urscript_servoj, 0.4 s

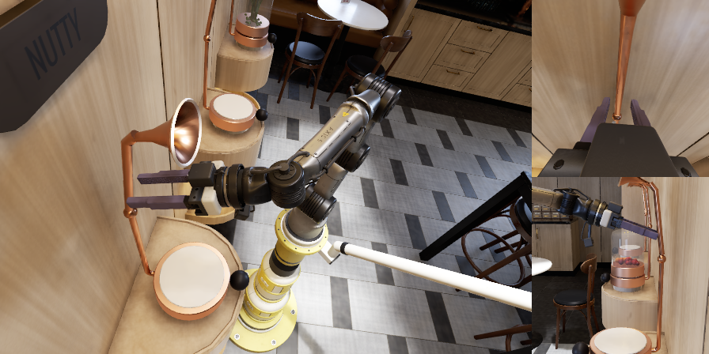R joints -10 -16 20 97 -73 54 89, 435 -110 1271, 66 -67 -34, -71 -70 0, 38. Camera 533 201 1695, -53 -39 -75, -75 64 19
servoj([-0.1769, -0.2790, 0.3473, 1.6957, -1.2812, 0.9401, 1.5592])
rq_move(134)

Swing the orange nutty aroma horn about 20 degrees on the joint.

servoj([-0.0995, -0.2275, 0.3550, 1.6547, -1.2942, 0.8616, 1.5548])
rq_move(159)
